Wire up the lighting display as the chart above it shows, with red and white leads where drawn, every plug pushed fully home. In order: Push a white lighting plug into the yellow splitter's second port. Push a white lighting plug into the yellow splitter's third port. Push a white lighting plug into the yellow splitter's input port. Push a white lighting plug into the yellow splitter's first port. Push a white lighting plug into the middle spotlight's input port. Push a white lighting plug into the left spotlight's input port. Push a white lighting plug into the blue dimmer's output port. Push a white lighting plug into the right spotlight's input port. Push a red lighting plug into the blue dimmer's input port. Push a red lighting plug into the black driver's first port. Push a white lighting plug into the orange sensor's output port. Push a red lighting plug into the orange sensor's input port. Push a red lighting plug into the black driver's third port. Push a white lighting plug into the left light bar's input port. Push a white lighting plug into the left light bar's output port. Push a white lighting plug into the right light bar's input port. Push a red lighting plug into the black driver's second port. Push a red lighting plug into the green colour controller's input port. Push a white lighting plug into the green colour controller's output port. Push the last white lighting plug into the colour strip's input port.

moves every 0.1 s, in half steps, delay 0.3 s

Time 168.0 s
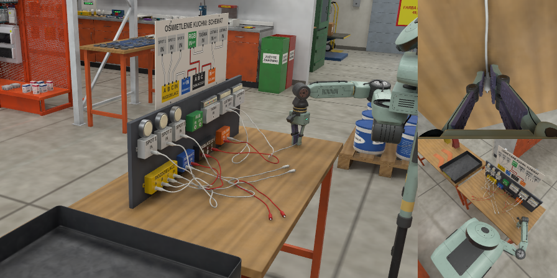C519 R611675767503600502432500573011e699613770

R453420505500442500500
R441426506500426500500
R434430509500420500500
R432432508502418500500e425484499
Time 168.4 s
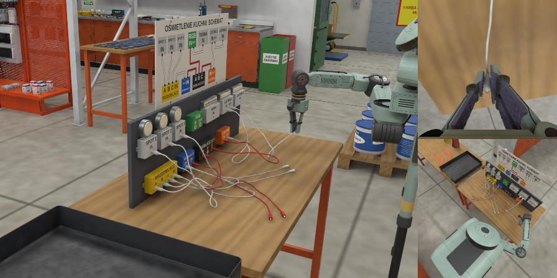C519 R606658768502600503419500559011e696607769

R430436508502416500500e424482495
R426438508502414500500e418488492
R422450509502418500500e417490488
R416454510502416500500e412488481
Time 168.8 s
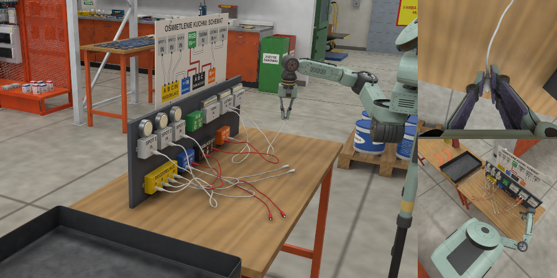C519 R592643769500600503400500502011e682604770

R416464510502418500500e410492477
R413470512502418502500e407496472
R413482516502428502500e410496467
R417494518502442502500e412498463
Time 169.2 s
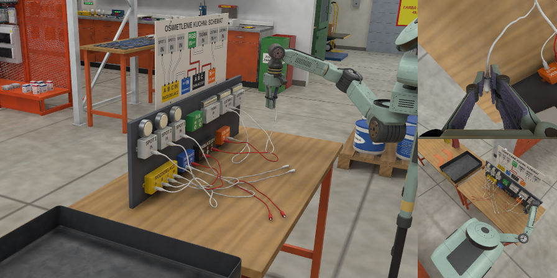C519 R574631771499600502419500442011e663602767

R435508519502468500500e436502467
R457518516502488500500
R478514511
hold
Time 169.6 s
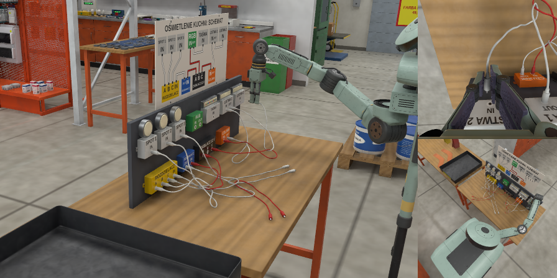C519 R556628774497600500455499411011e642601760

hold
hold
R491500507500498502500
R480500509502494502500
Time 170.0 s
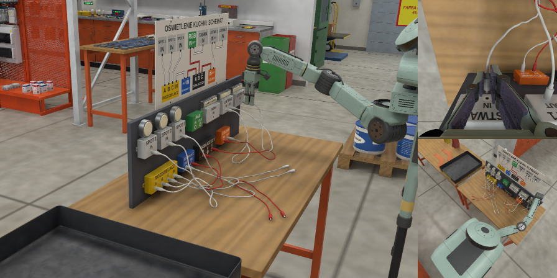C519 R552630776497600501457500409011e636602756

R480502509
R483500508
R485500508500500500500
R482500510
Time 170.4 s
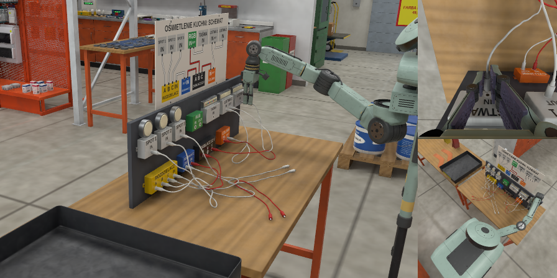C519 R550630777496600501460500408011e634602755

R482500510
R482500510
R489500506
hold
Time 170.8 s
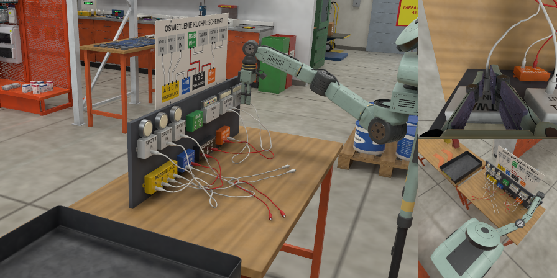C519 R547630778498600501460500408011e629602752

R493500505
R500502502
hold
R500500502
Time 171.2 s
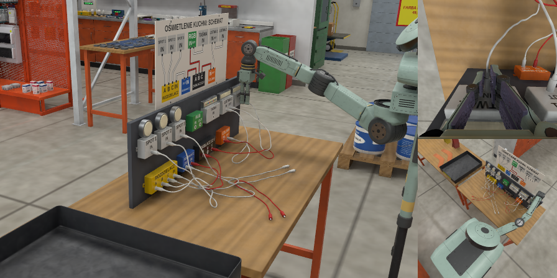C519 R547630778498600500460500408011e627602750

hold
hold
R500500502500500500511
hold
hold
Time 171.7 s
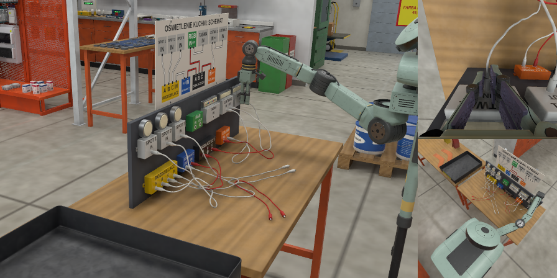C519 R547630778497600501460500408011e629602752

hold
hold
hold
R509490495
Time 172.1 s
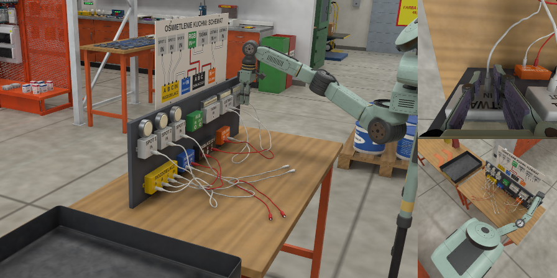C519 R547630779497600501460500408022e629602752

R524470487
R539460467500490502500
R547470438500474502500e568484534
R553488411502458500500
R552502390500444500500
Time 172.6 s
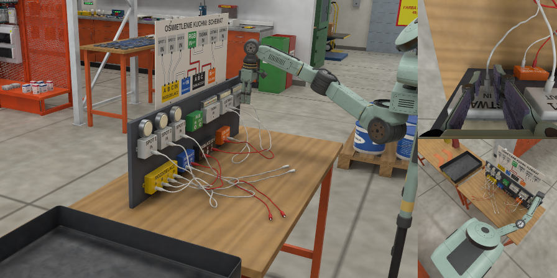C519 R549628777497600501460500408022e632601753

R549508384498436502500e549510527
R550512380498434502500e548494517
R552512378498434502500e535496511
R552514378496434499500e517512510
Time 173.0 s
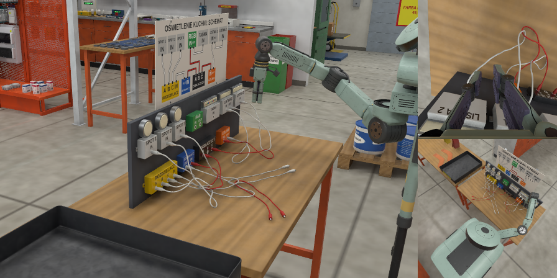C519 R560624760495600502488501401022e646600761

R550520380496436499500e503522510
R547524384496436499500e501510504
R548532380496432499500e500500500
R547540384496434499500e488510500
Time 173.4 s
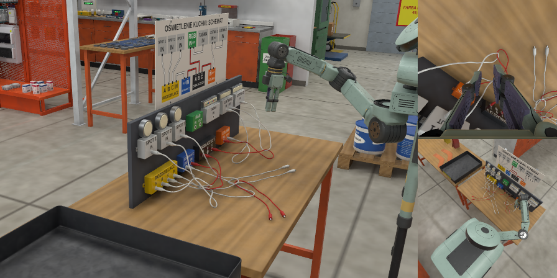C519 R572627734493600499537502407022e654600764

R547546386496434499500e473528502
R544548389496434499500e456536496
R545550385494434499500e447536490
R545552385494434499500e440532483
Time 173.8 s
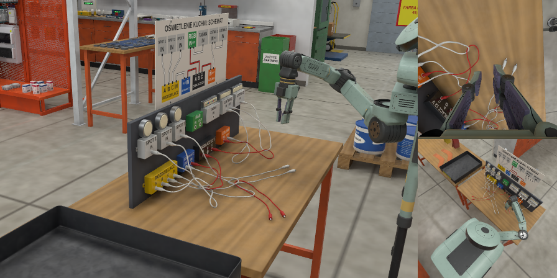C519 R582633708494600495576502434022e653601764

R544552389496436499500
R541546397496440499500
R535538412496450499500
R525528437496464499500
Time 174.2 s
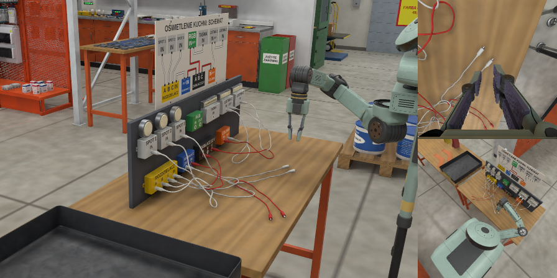C519 R592644685497600491597501477022e643608762

R515516464496478499500
R506506485
hold
hold
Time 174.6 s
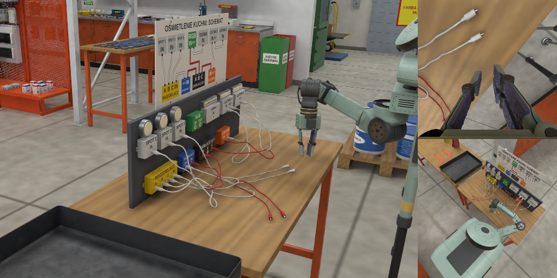C519 R600653666501599489599501514022e629613756

hold
B500501500
B500505500
B500510500
B500515500
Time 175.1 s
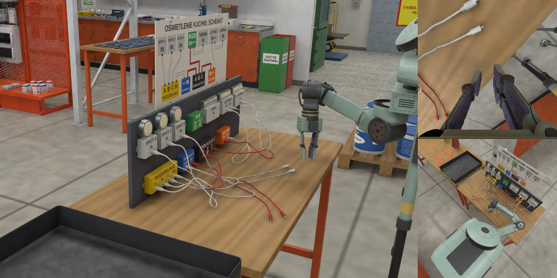C519 R600653664501599488598501518022e628614755

B500519500
B500523500
B500527500
B500532500
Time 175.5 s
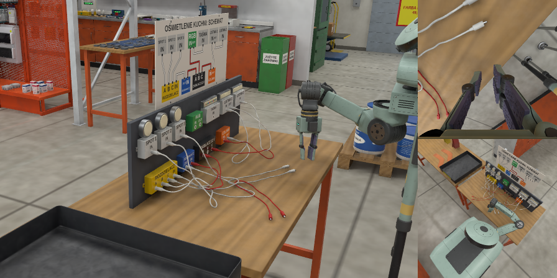C519 R599653661501599488598501518022e626614752

B500535500
B500537500
B500540500
B500542500
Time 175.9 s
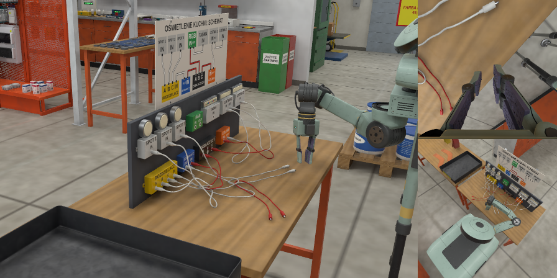C519 R594653650501599488598501518022e621614741

B500542500
B500542499
B500542499
B500542500
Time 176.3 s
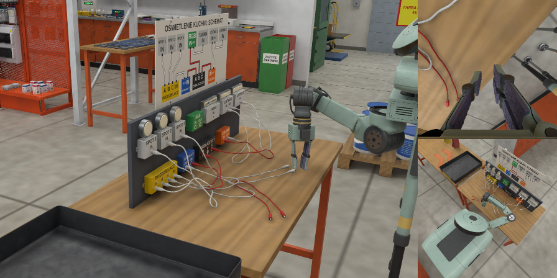C519 R586653635501599488598501518022e614614725

B500541500
B500539500
B500537500
B500532500
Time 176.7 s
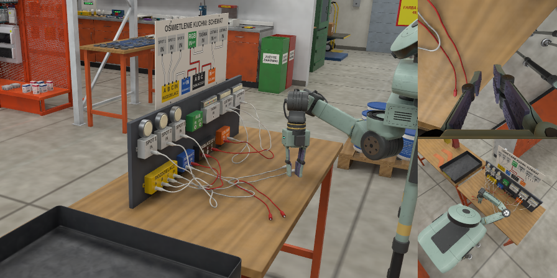C519 R579653618501599488598501517022e606614709

B500529500
B500526500
B500522500
B500518500
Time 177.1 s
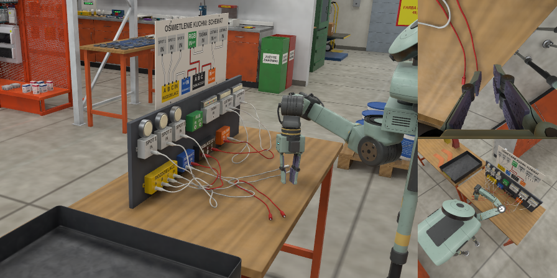C519 R572653603502599488598501517022e600614694

B500513500
B500507500
hold
hold
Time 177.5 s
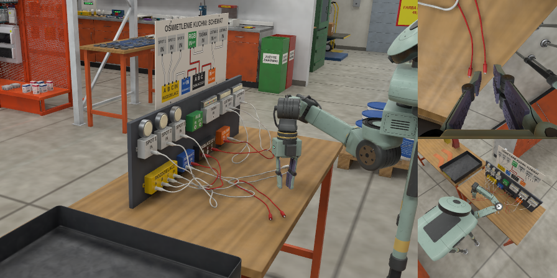C519 R568653595502599488598501517022e595614685

hold
hold
R500504500
R500522498
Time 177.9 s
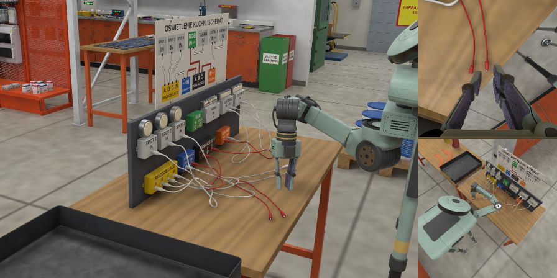C519 R567653593501599488598501517022e595614684

R499540496
R499542496
R501536496500500498500
R500522498
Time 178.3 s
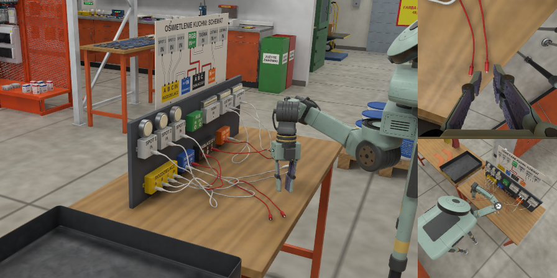C519 R567657593502599488598501517022e594615684

hold
hold
hold
hold
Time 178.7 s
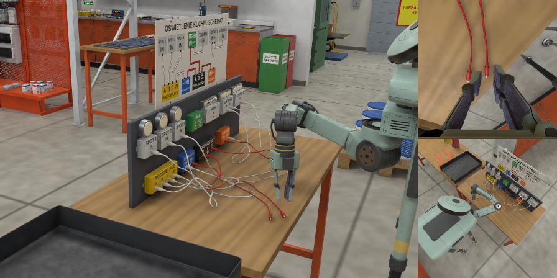C519 R567663592503599488598500517022e593619684

R500524500e503506505
R500550502502502502500
R500556502
R500544500500502500500
R500530500
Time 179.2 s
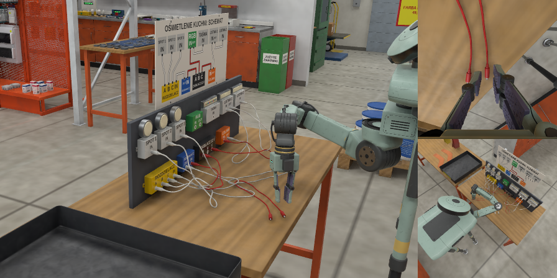C519 R567667592502599488599500517022e594620684

R500514500500500500478
R500506500
hold
hold
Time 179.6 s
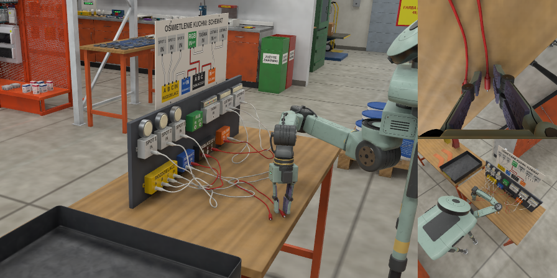C519 R567675592502599488599500516022e594625685

hold
hold
R500494500
R500470500
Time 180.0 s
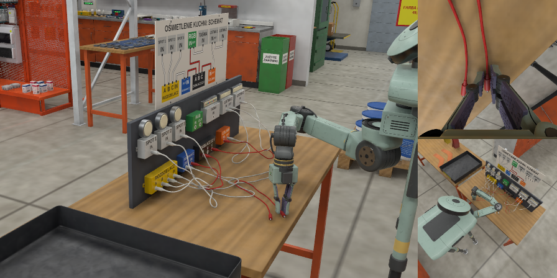C519 R567675592502599489599500516011e594625685

R497442506500504500500e506466501
R488426527500518500500e525456512
R476426555500534500500
R465434586498550500500
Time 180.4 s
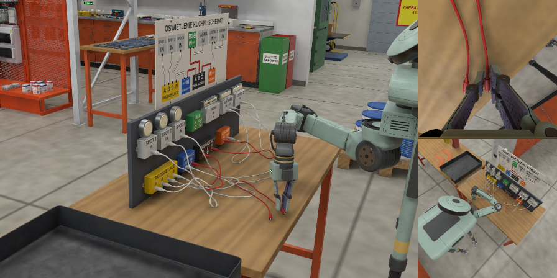C519 R567671592502599488599500516011e594624685

R457444605500562500500
R451448612500568500500e576470531
R452452610502568500500e568464522
R451452614502570500500e559466515
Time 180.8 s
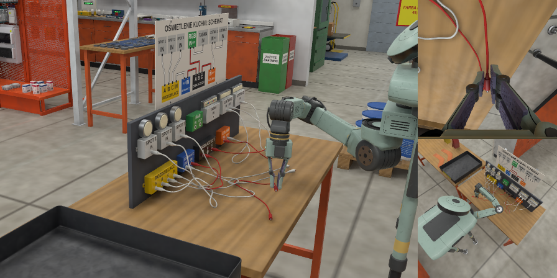C519 R561656607498599488599501486011e603616689

R453458613500570500500e549470509
R451474616500572500500e542474506
R451492618502572500500e532482505
R448514620502572500500e524492503
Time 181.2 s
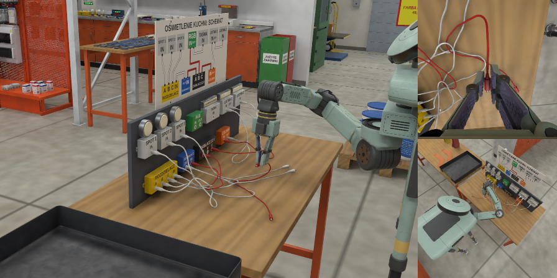C519 R550645631492599490579500439011e618610695

R449532614502570500500e514502504
R450544612502568502500e502506502
R452548610502568502500
R451552612502568500500
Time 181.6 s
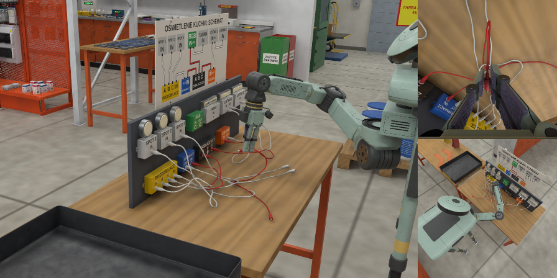C519 R539645656489599495536499407011e625607696

R450550606502564500500
R447550599504558503500e467512493
R447546585504548503500
R454538556504528501500
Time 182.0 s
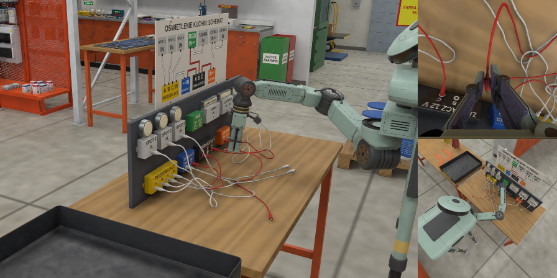C519 R529655681489599501486499401011e624609697

R459532530
R472518510502502502500
hold
hold
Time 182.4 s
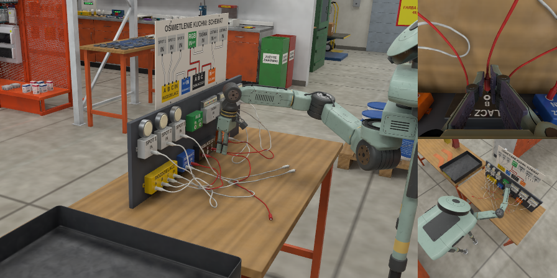C519 R518664697490599505458500409011e616613695

hold
hold
hold
hold
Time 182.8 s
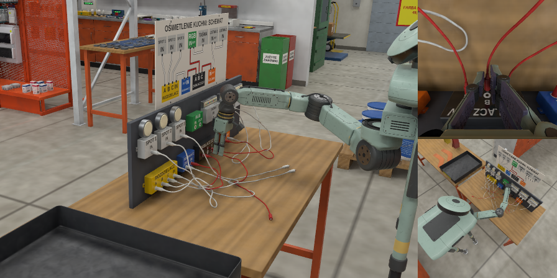C519 R516665697488599506457500410011e613614694

hold
hold
R493504503
R487506508502500502500
R484504510
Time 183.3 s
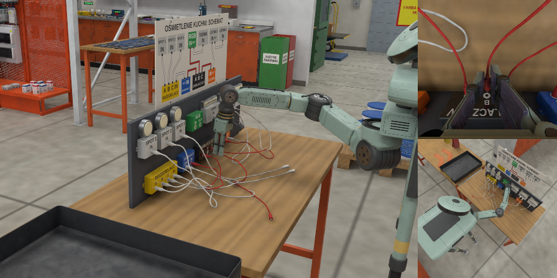C519 R516665697489599505457500409011e613614694

R485500508
R485500506502500502500
R485500506501500504500
R483500508
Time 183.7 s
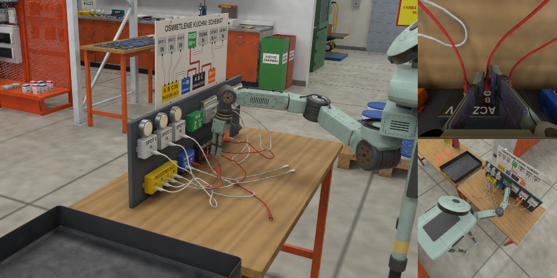C519 R513666699488599506457500409011e611615693

R483500508
R485500506e494496497
Re502490498
R496500501
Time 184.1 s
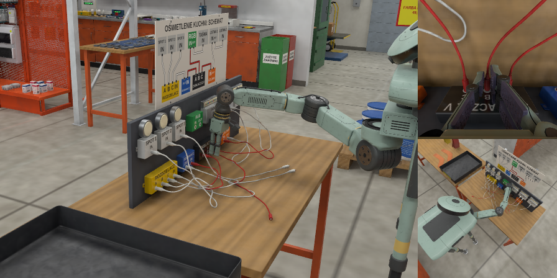C519 R511666700487599506458500409011e609616693

R502500498
hold
R502500498
hold
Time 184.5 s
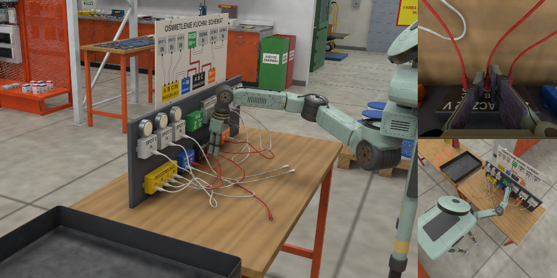C519 R511666700487599506457500410011e609615692

hold
R502500498500500500511
hold
hold
hold
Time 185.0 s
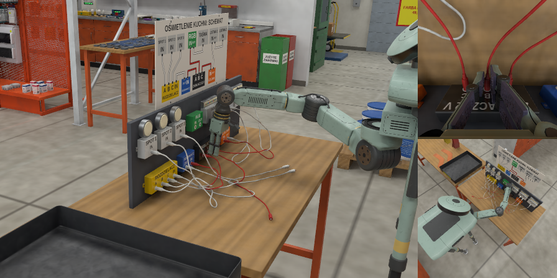C519 R511666700486599507457500410011e610615693

R508488497
R522470489
R541452480500494500500
R561440472500482498500
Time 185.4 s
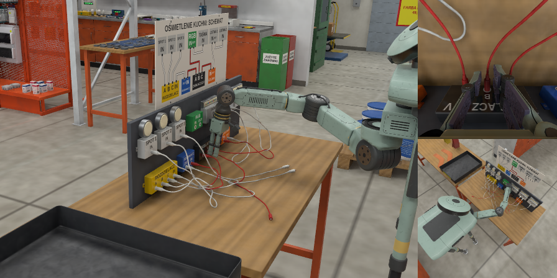C519 R512666699486599507457500410022e610615693

R576436466498466498500e566472516
R585436460497454495500e573472513
R589440446499444496500e569476510
R583452427499438496500e559488509
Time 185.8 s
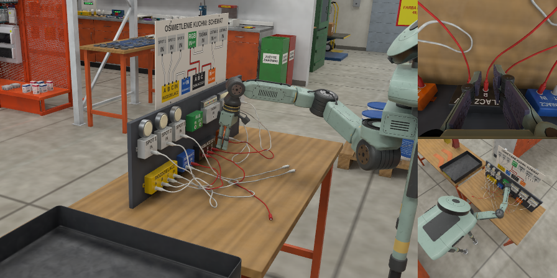C519 R522655694486599506466501406022e618610695

R570472409499438494500e538496505
R550494394499438494500e510506503
R533512384499440494500e490512503
R524524378499444494500e472514500
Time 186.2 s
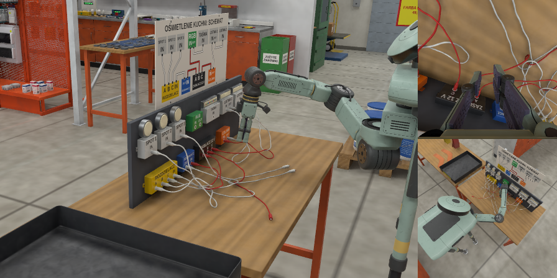C519 R540643681486599500507501400022e633606698

R518528377501446494500e458512496
R515528379501448496500e449512493
R516530377499446496500e441512489
R517528381501448496500e436508485
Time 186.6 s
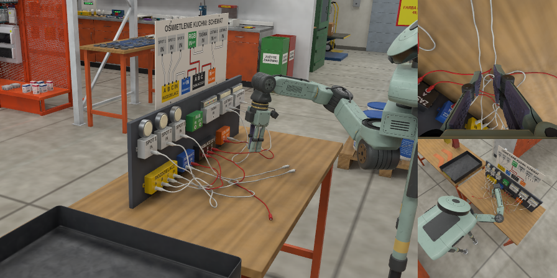C519 R547646657491600496547501412022e633607698

R517530379501448496500e426508477
R515528381500448498500e421506470
R516528377500448498500e414506463
R517528381502450498500e410504453
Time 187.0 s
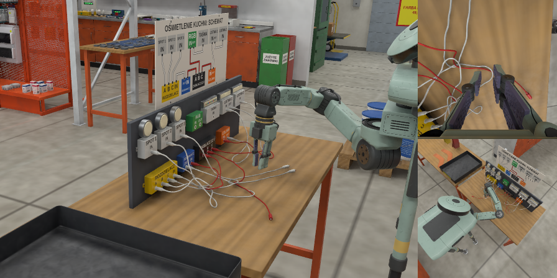C519 R551652631495600495578501437022e620609695

R517528385502450498500e411506447
R516524391500452500500e417504442
R513520409500460500500
R509514435500472500500
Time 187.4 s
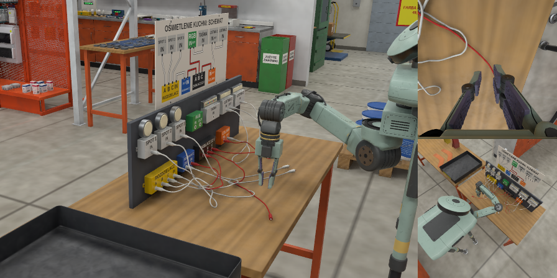C519 R555659604499600496596500472022e601609687

R505508462500484500500
R502504484
hold
hold
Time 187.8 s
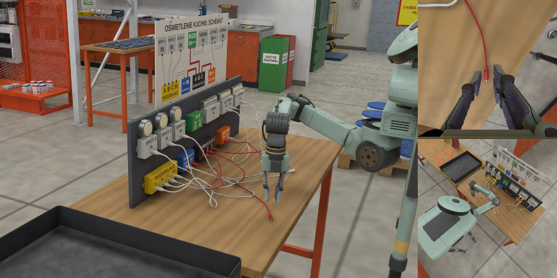C519 R557663587500600497600500498022e586610675

hold
hold
R500500502
hold
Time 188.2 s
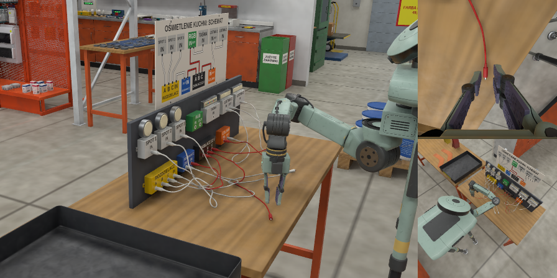C519 R558663586500600497600500499022e584610674

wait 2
R496526499498502500500
R494552497
R496558497500502500500e495522503
R498546498e498510502
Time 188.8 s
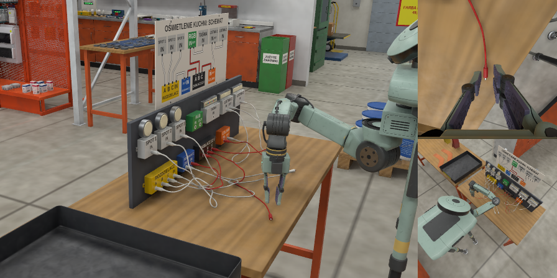C519 R558663586500600497600500499022e585610674

R500530500e498508500
R500514500500500500478
hold
R500502500
